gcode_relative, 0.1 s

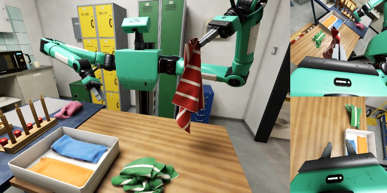R 499 -68 232, 22 61 -76, 92 13 37, 46. L 463 395 507, 24 -73 -64, -89 -43 16, 3. Base. Camera 1081 338 516, -89 -25 -38, -27 96 0

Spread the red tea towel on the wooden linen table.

T2 G91 G1 X-2.6 Y-13.1 Z6.9 A0.9 B-1.4 C-2.3 S5.5
